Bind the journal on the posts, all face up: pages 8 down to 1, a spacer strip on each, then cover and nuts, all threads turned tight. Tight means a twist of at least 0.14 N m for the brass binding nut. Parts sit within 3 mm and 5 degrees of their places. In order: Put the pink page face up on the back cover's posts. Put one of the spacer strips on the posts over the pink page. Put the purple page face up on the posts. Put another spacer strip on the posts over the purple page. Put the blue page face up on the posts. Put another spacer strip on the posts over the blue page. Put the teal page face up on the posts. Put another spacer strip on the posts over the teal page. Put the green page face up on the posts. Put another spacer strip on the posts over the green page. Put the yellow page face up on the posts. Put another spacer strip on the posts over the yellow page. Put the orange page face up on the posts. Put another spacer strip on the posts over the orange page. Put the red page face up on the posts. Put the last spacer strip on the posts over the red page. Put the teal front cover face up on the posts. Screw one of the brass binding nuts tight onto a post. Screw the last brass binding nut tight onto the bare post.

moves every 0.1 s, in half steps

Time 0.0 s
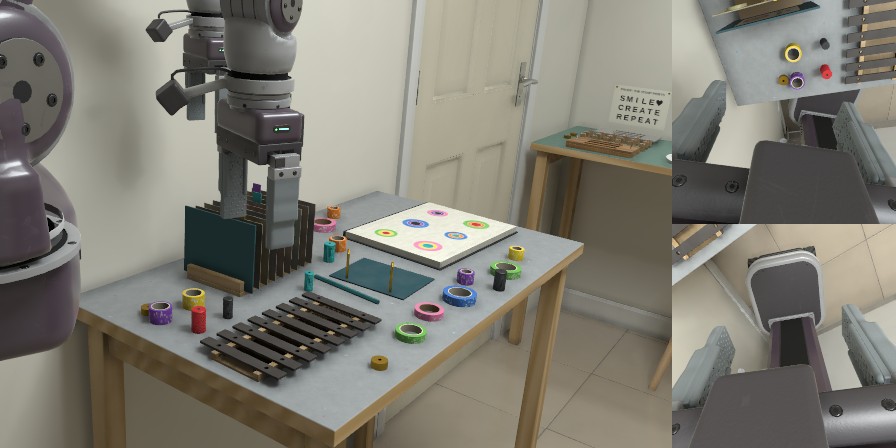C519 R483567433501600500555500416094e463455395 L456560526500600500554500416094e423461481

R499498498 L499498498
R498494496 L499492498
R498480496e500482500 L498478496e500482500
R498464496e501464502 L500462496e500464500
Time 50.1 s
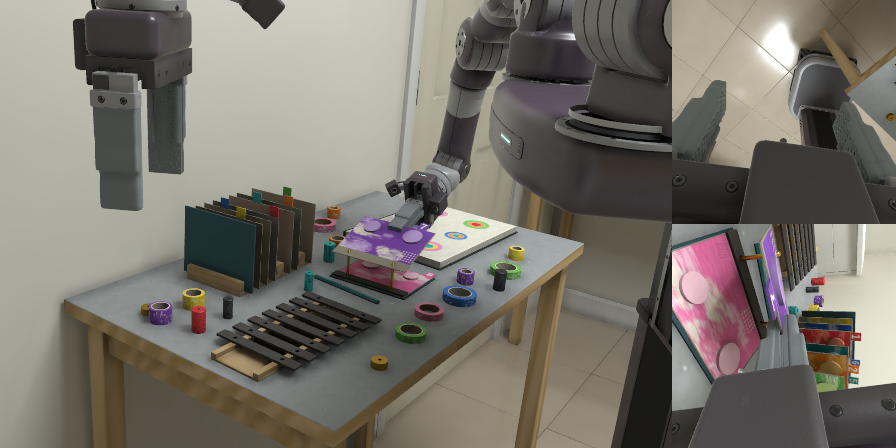C519 R535611562448537423479407470001e569527580 L466544387501600500510500600094e519446401

R503500496
hold
R502498499
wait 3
R502500499
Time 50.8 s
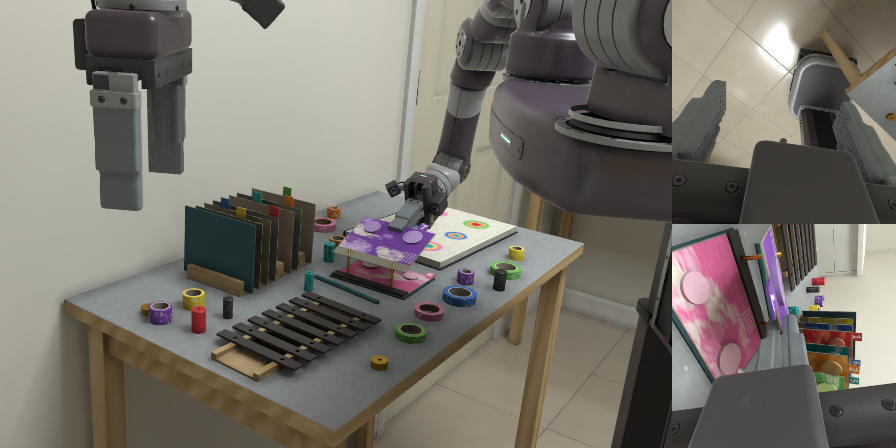C519 R535611562448537423479407470001e569527580 L466544387501600500510500600094e519446401

R502502499
R502504499
R501508497
R501510497
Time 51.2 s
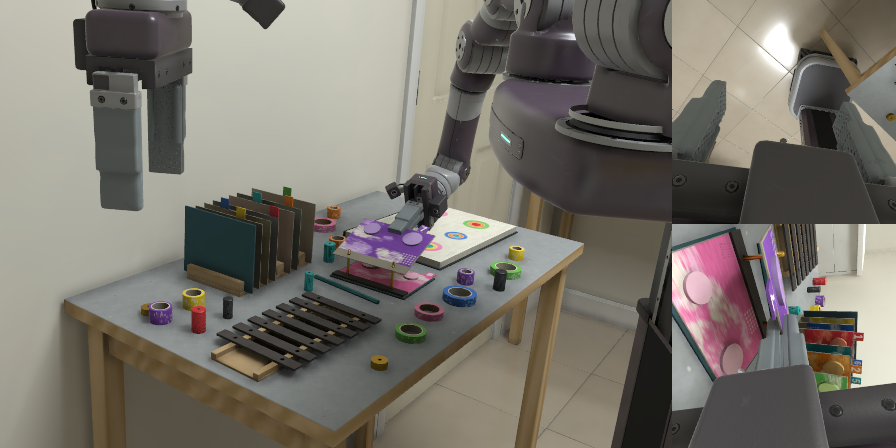C519 R535612562448536423479407470001e569528579 L466544387501600500510500600094e519446401

R502508499
R502508499
R501508497
R501508497
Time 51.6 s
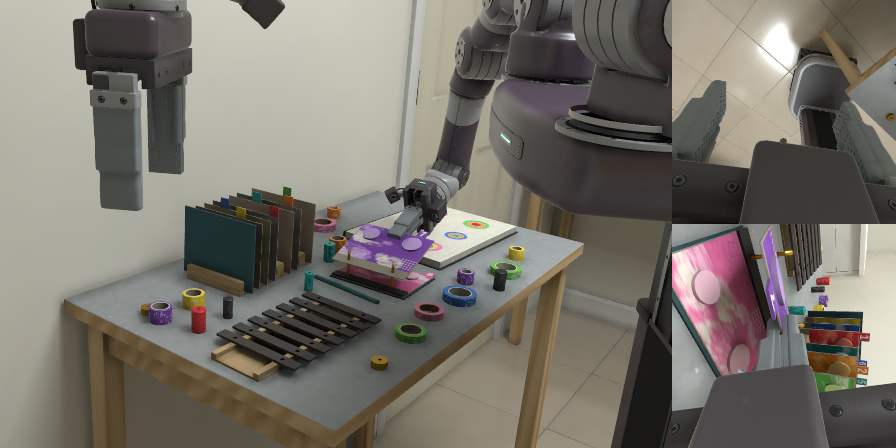C519 R535614562448537423479407470001e569531579 L466544387501600500510500600094e519446401

R502508499
R502510499
R502510499
R501508497
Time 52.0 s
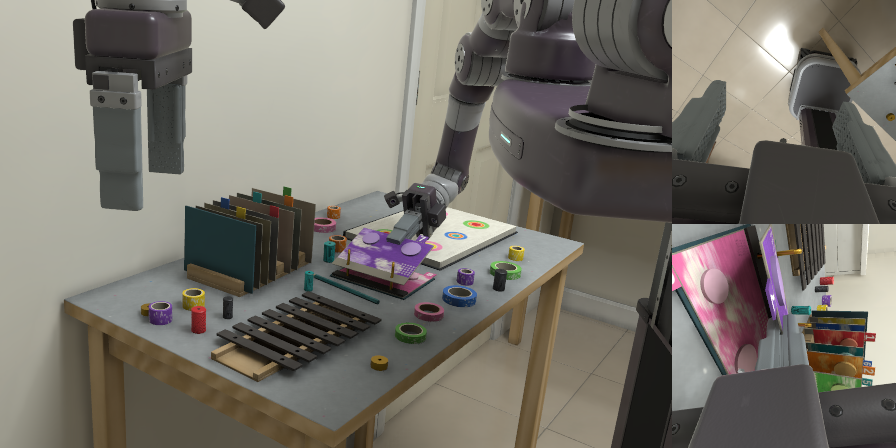C519 R535617562448537423479407470001e569534578 L466544387501600500510500600094e519446401

R501508497
R502510499
R502510499
R502508499
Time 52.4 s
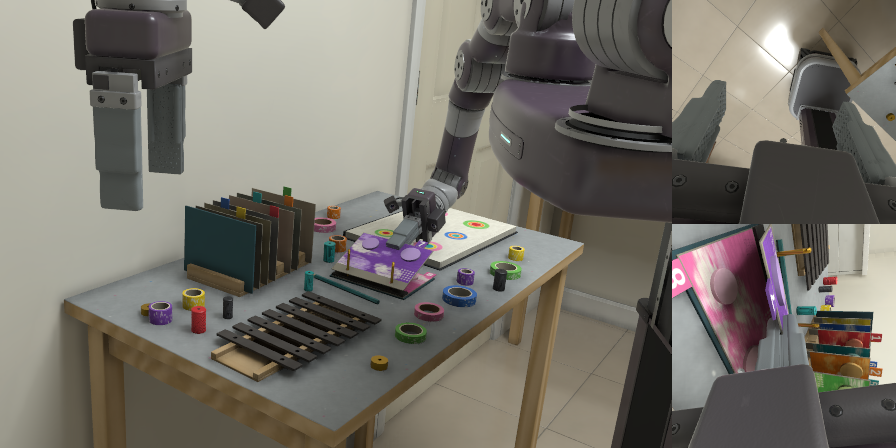C519 R535619562448537423479407470001e569536577 L466544387501600500510500600094e519446401

R501506497
R501504497500500500540
R502500499500500500540
R504498498501500502530
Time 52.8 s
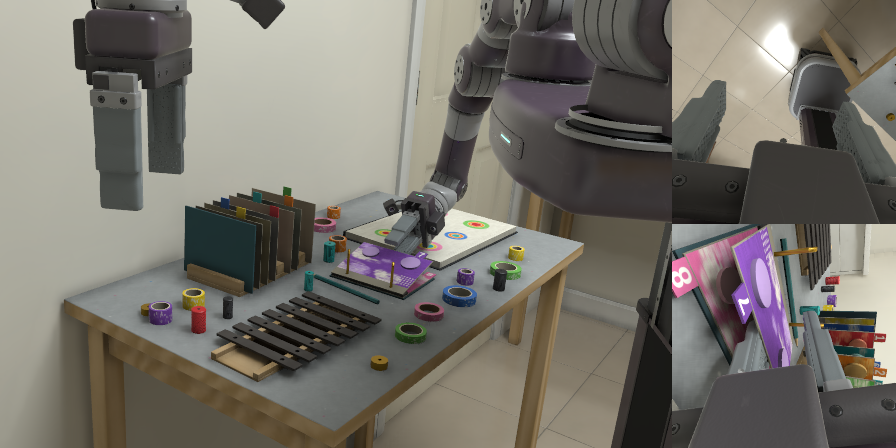C519 R535620562448537423479407470041e569538577 L466544387501600500510500600094e519446401

hold
R501498497500500500500
hold
hold
R502498499
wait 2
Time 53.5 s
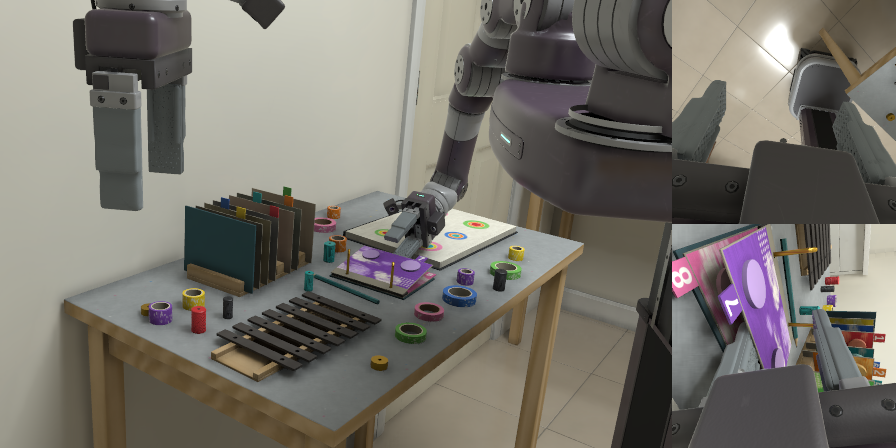C519 R535620562448536423479407470048e569538577 L466544387501600500510500600094e519446401

R508492507
R515484517
R519474526
R519464526500502500500
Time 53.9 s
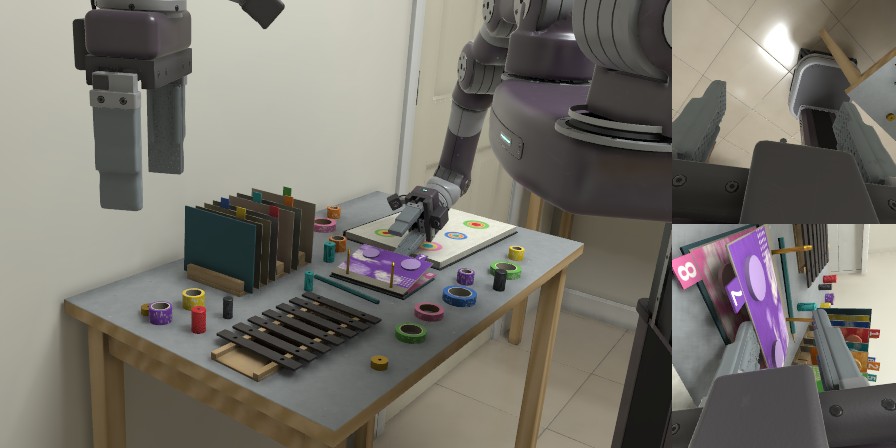C519 R537618566448537423479407470048e571536578 L466544387501600500510500600094e519446401

R507454519496508495500
R489448510489516490474
R468444497481526483500
R450442484474536477500
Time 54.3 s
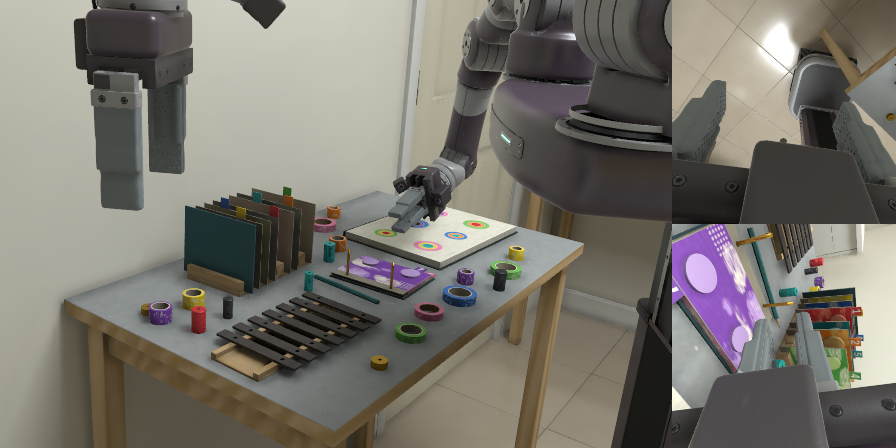C519 R534607568442535427469407480022e572525581 L466544387501600500510500600094e519446401

R442442474469542472500
R440448471466544470500
R443456467465544468500
R446462461463544464500
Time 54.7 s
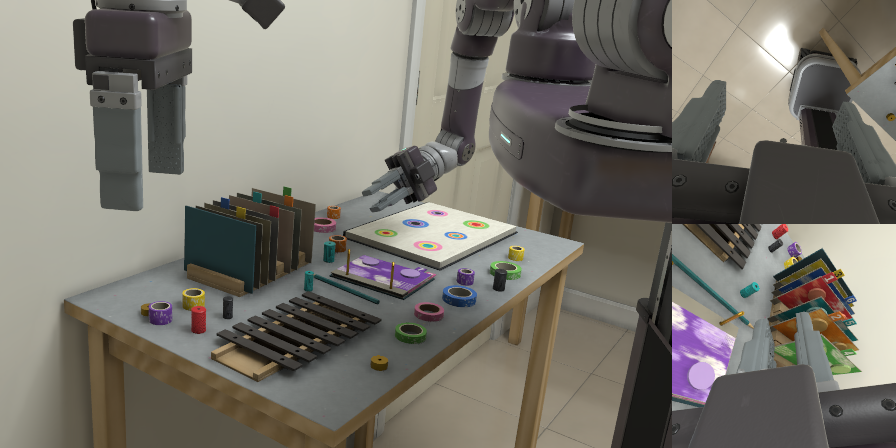C519 R521596562428534440447416516022e567510580 L466544387501600500510500600094e519446401

R453472456462540462500
R459480451464536462500
R465488444464534457500
R473496438465532454500
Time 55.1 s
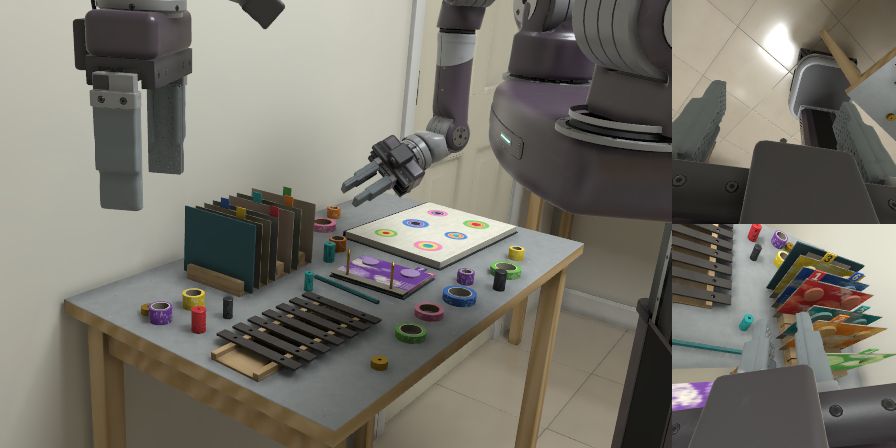C519 R511592552424543451435444552022e558499576 L466544387501600500510500600094e519446401

R482504429467528454500
R489512421470526450500
R496518416473524447500
R505522412478520444500
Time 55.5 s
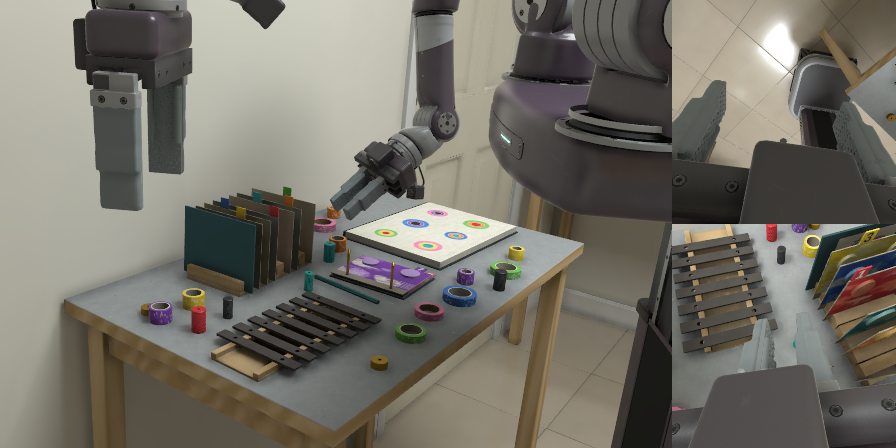C519 R508594535434560455435484575022e544492567 L466544387501600500510500600094e519446401

R513524410484516443500
R516526413489514443500
R517528423495512447500
R515526433504512452500
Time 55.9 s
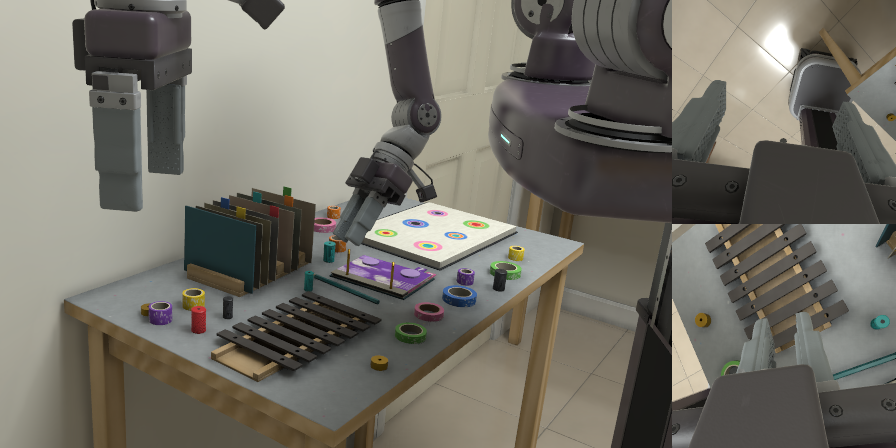C519 R511601517458579456445517582022e526487550 L466544387501600500510500600094e519446401

R507524444511514457500
R495522452513518463500
R480520458517524470500
R465520463519530475500
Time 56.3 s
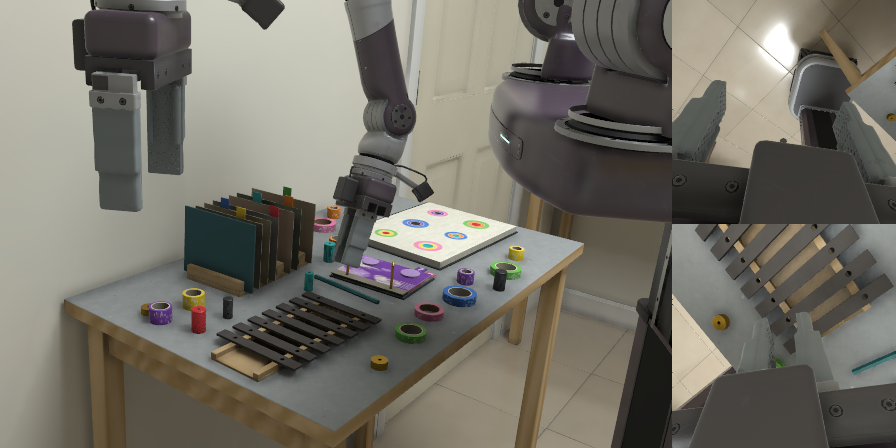C519 R510606507476591466461523589022e514484526 L466544386501600500510500600094e519446401

R452518463517536481500
R441516464516542486500
R436516464511546490500
R441514464508546494500
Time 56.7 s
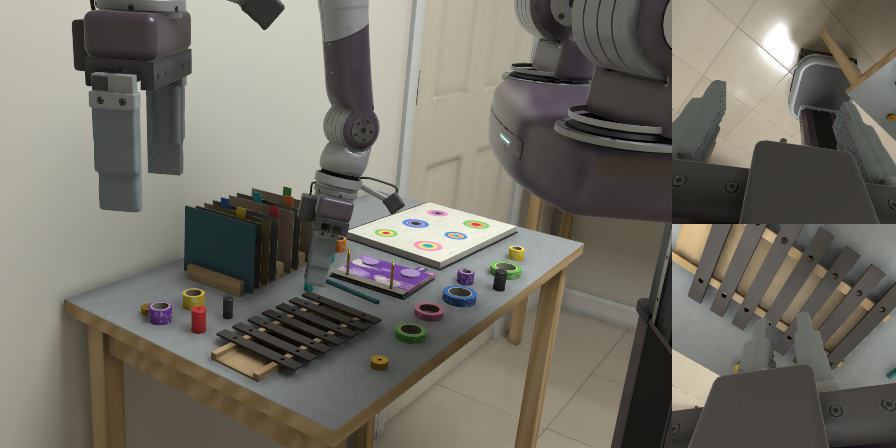C519 R497610497482597486496514599022e510485505 L466544386501600500510500600094e520446401

R447514463507546497500
R451518461505544496500
R456526454502544490500
R462532452500546487500
